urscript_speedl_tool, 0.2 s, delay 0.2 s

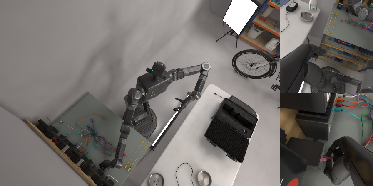R -120 1681 102, -21 81 -54, -71 25 66, 0, tips 12 41 103, 17 64 109, 7 45 62, -10 43 55, -22 42 50. L 544 1463 699, -68 66 31, 18 -26 95, 96, tips 15 12 123, 21 -106 124, 4 -106 125, -13 -107 122, -28 -104 102. Base. Camera 1720, 11 87 48, 99 -13 0

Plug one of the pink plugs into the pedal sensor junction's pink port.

speedl(in_tool([-0.008, 0.001, 0.001, 0.00, 0.00, 0.00]), a=5) # right
rq_move(228) # right
set_thumb([-0.003, -0.075, 0.032]) # right
set_index([-0.015, 0.076, 0.033]) # right
set_middle([0.000, 0.002, 0.017]) # right
set_ring([0.000, -0.005, 0.008]) # right
set_little([-0.001, -0.003, 0.008]) # right
speedl(in_tool([0.003, -0.002, 0.001, 0.00, 0.00, 0.00]), a=5) # left
rq_move(0) # left
set_thumb([0.000, 0.000, 0.000]) # left
set_index([0.000, 0.000, 0.000]) # left
set_middle([0.000, 0.000, 0.000]) # left
set_ring([0.000, 0.000, 0.000]) # left
set_little([0.000, 0.000, 0.000]) # left
set_base([0.000, 0.000, 0.00])
